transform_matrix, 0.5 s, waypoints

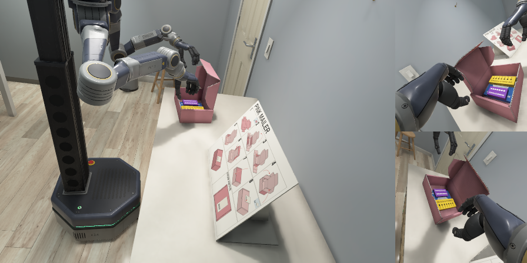R 428 -162 176, 11 10 -99, 72 68 15, 44, tips 15 17 124, 21 76 125, 4 76 126, -12 76 122, -28 79 109. L 498 166 193, 28 -49 -83, -63 55 -54, 44, tips 15 -17 125, 21 -76 126, 4 -77 125, -13 -77 121, -27 -79 110. Base. Camera 249 -1131 660, 22 80 -56, 97 -17 15
right matrix: -0.685 0.721 0.108 0.428 0.729 0.678 0.098 -0.162 -0.003 0.145 -0.989 0.176; gripper: 0.044; thumb: 0.015 0.017 0.124; index: 0.021 0.076 0.125; middle: 0.004 0.076 0.126; ring: -0.012 0.076 0.122; little: -0.028 0.079 0.109
left matrix: -0.722 -0.635 0.277 0.498 -0.674 0.554 -0.488 0.166 0.156 -0.539 -0.828 0.193; gripper: 0.044; thumb: 0.015 -0.017 0.125; index: 0.021 -0.076 0.126; middle: 0.004 -0.077 0.125; ring: -0.013 -0.077 0.121; little: -0.027 -0.079 0.110
base: 0.000 0.000 0.000

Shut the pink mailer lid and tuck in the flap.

right matrix: -0.785 0.527 0.326 0.490 0.619 0.660 0.425 -0.193 0.008 0.535 -0.845 0.209; thumb: 0.015 0.018 0.124
left matrix: -0.798 -0.466 0.382 0.554 -0.602 0.616 -0.508 0.150 0.002 -0.636 -0.772 0.234; gripper: 0.045; ring: -0.013 -0.076 0.121
